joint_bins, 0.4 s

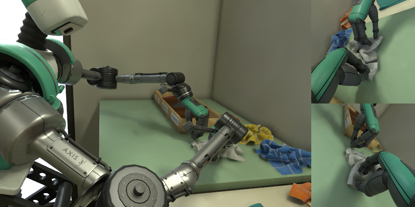R joints 69 34 -54 86 91 -51 -38, 614 -18 23, 12 32 -94, 34 88 34, 24, tips 15 27 124, 23 66 126, 6 66 125, -10 40 66, -22 39 59. L joints 82 47 -66 97 80 -59 -7, 597 105 35, 2 -4 -100, -62 78 -4, 0, tips 15 -41 125, 24 -50 126, 7 -50 125, -10 -41 64, -22 -40 58. Torso joints 140. Base. Camera 261 -688 377, 22 94 -26, 98 -21 4

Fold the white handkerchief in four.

128 128 128 128 128 128 128 72 128 128 128 128 128 128 128 128 128 128 128 128 128 128 128 111 142 135 144 120 165 134 8 128 134 128 128 125 127 128 122 128 128 128 129 128 128 129 128 128 128 128
